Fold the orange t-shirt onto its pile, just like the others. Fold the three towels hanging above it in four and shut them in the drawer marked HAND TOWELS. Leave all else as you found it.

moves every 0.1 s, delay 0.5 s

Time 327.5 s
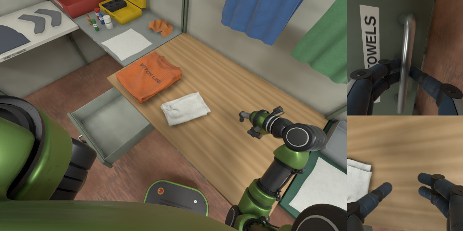C561 R579647316502593536566526429039t500472645i512527646m488528647e560658228 L372721320571525566482597482008t500513645i512488647m488488646e407646266 E515560

hold
Lt500506500i500494500m500494500
hold
Lt500504500
hold
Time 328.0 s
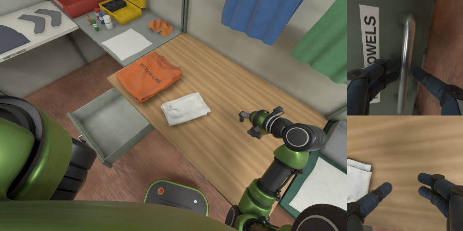C561 R579647316502593536566526429039t500472645i512527646m488528647e560658228 L372721320571525566482597482019t500519645i512483647m488483646e407646266 E515560

hold
Lt500502500i500498500m500498500
L498498499
L496496498
L495496497
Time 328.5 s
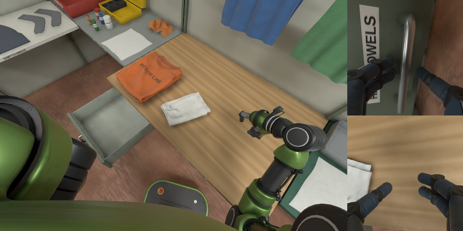C561 R579647316502593536566526429039t500472645i512527646m488528647e560658228 L372722320571525566482597482031t500525646i512477647m488477646e407646266 E515560

L495496495500499501500
L494496494501498503500
L494496492501498506500
L494494492502498509500
L494492492502498510500
L494488492502498512500
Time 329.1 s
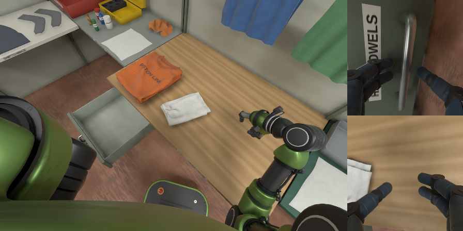C561 R579647316502593536566526429039t500472645i512527646m488528647e560658228 L371721320571525566482597482034t500527646i512475647m488475646e406645266 E515560

L493484492502498514500
L494480492502499516500
L496476494502499517500
L498472496501500517500
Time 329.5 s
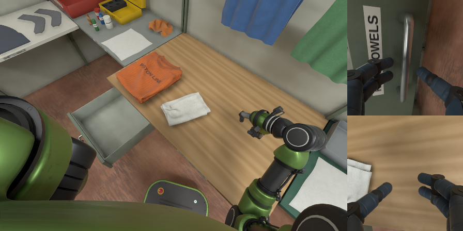C561 R579647316502593536566526429039t500472645i512527646m488528647e560658228 L369720318568529568477596483035t500527646i512475647m488475646e410648264 E515560

L501470500500502517500
L503467504500503517500
L504465507500504517500
L506463511500505516500
